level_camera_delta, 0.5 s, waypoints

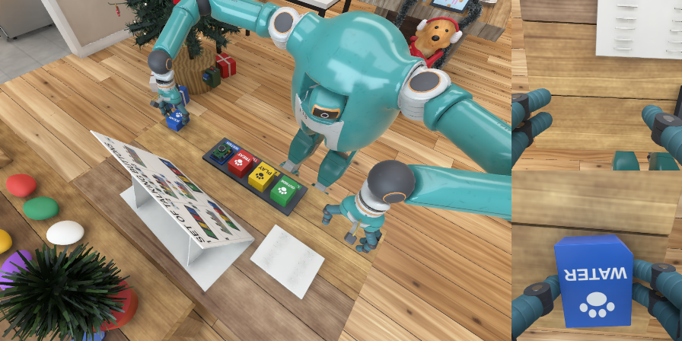R -288 683 727, 0 100 -1, -87 1 49, 56, tips 0 -37 146, 12 36 147, -12 35 147. L 241 578 227, -1 100 0, -80 0 61, 80, tips 0 49 146, 12 -48 146, -12 -48 147. Base. Camera 711, 3 82 58, 100 -4 0

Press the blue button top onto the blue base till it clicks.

R503485498500494500482t500530491i500476494m500476494 L500500500500500500501t500500500i500499500m500499500 B500500500
